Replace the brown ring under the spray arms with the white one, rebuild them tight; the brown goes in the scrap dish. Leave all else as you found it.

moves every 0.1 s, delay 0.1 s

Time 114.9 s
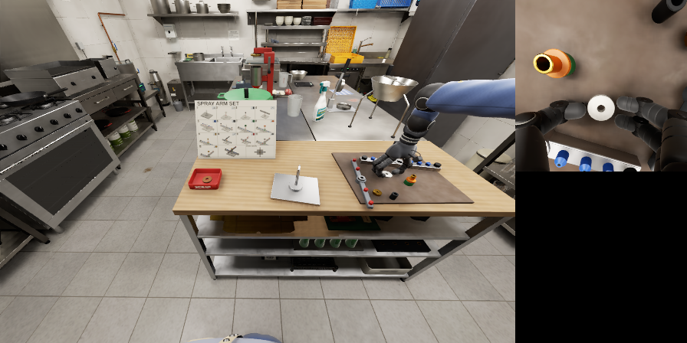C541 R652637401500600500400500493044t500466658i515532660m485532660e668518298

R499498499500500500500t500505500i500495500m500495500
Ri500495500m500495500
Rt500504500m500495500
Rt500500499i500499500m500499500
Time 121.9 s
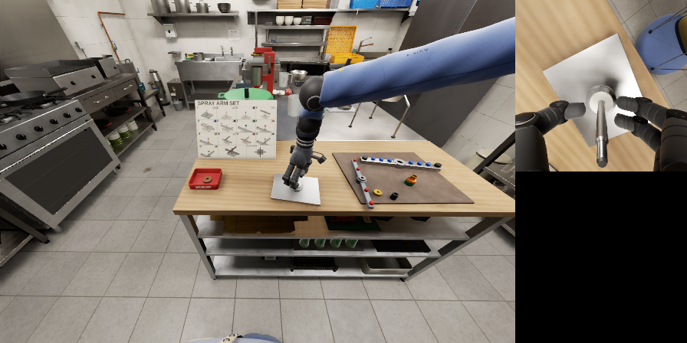C541 R540625382500600500434500424045t500465659i515533661m485533661e628500330

R499451499e499475485
R501458499e501480486
R506466499
R515481497500498499500
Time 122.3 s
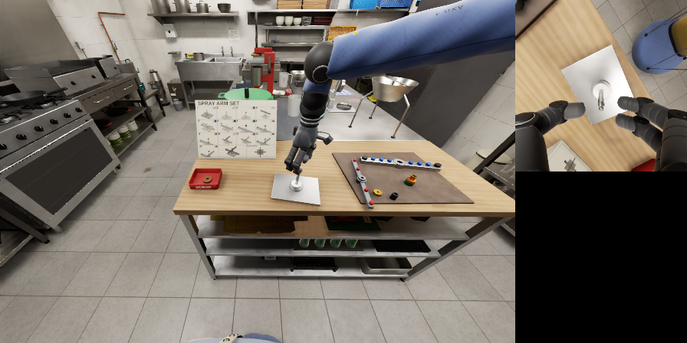C541 R541605382500600500434500424047t500465659i515534661m485534661e628488324

R526493495500495499500
R538502493499493500500e528505480
R547506491500493500500e534508475
R552508490500493500500e537511473
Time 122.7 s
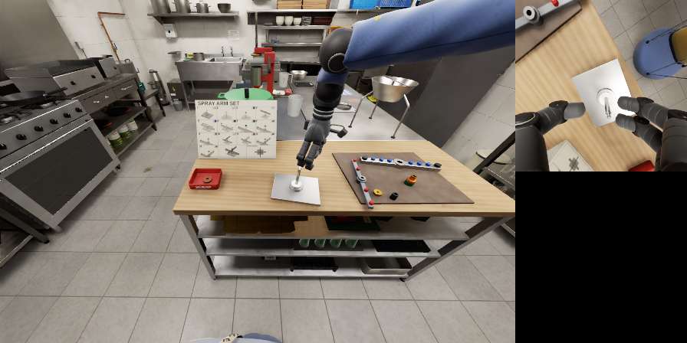C541 R552601381500600500439500420047t500465659i515534661m485534661e636487316

R552508490500492500500e535512473
R552508491500492499500e533512472
R552508491500492499500e532513471
R551509491500492499500e531514471
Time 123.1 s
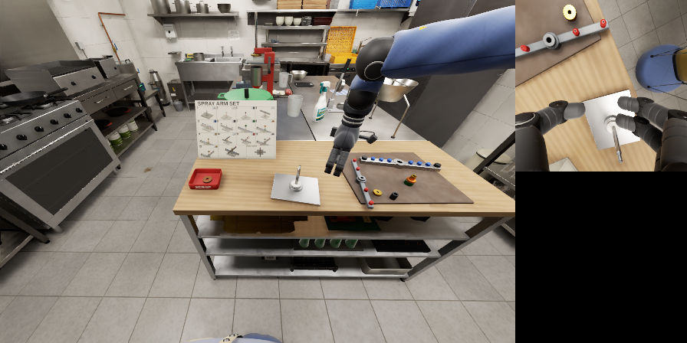C541 R575605377499600500449500414047t500465659i515534661m485534661e651491303

R552509490500492499500e530515470
R552508490500493499500e528515470
R553508491500493499500e526516471
R553508491500492499500e524516471
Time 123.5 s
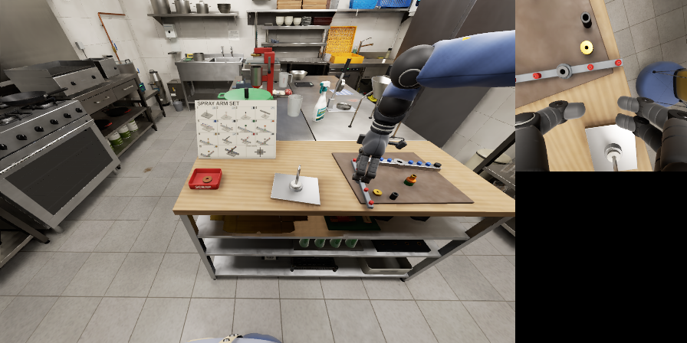C541 R598610372499600500460500409047t500465659i515534661m485534661e664497290

R552508491500492499500e523516470
R549507491500493499500e520516473
R546507492500493499500e517515476
R537505493500494499500e513512481
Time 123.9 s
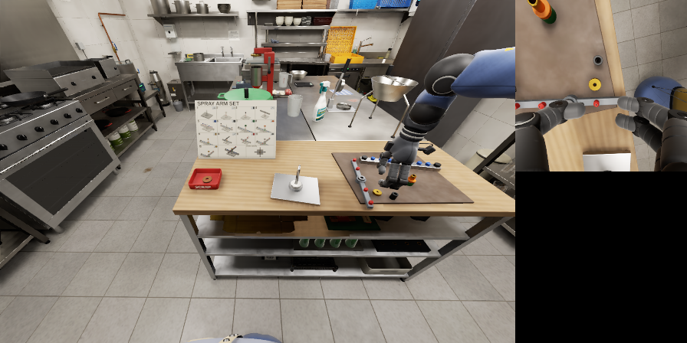C541 R621614369499600500471499404047t500465659i515534661m485534661e674504277

R527504495501496499500e509509486
R520505496501497498500e507509491
R516508496500497499500e505509495
R511511498
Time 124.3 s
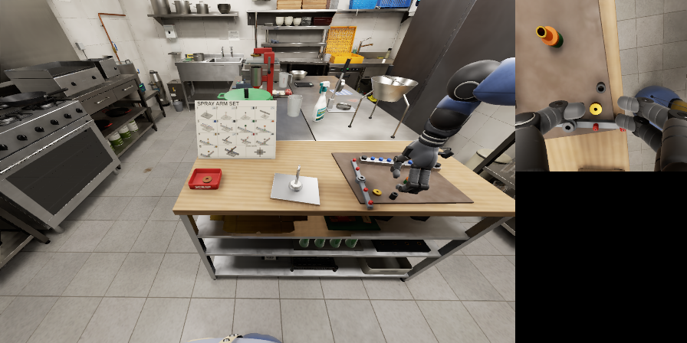C541 R633617367499600500477500403047t500465659i515534661m485534661e678508269

R506513499
R501508499
hold
hold
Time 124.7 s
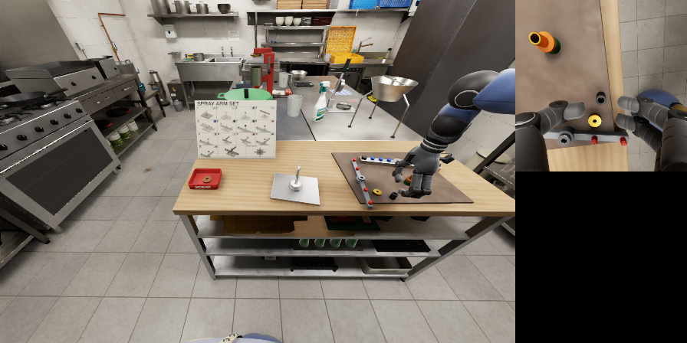C541 R638622366499600500479500402047t500465659i515534661m485534661e679511269

R499498499
R499500499t500503500i500497499m500495499
R498507499t500504500i500496499m500494499
R497516500500500499500i500495500
